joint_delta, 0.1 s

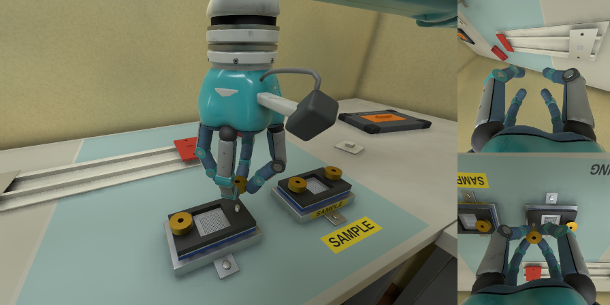R joints 75 28 -68 110 -101 95 -150, 356 -42 77, 0 1 -100, 43 90 1, 20, tips 0 -16 123, 17 0 122, 0 18 122, -17 0 122. L joints 64 105 -69 133 -86 30 -173, 419 307 183, 52 -46 -72, -56 45 -69, 41, tips 0 28 123, 27 0 123, 0 -27 123, -27 0 123. Torso joints 451. Base. Head -6 29. Camera 167 -10 221, 87 -10 -48, -11 -99 0

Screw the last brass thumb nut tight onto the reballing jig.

R500500499500500499495485t500508496i489500495m500488495r511500495 L500500500500500500500499t500499500i499500500m500500500r500500500 B500500500
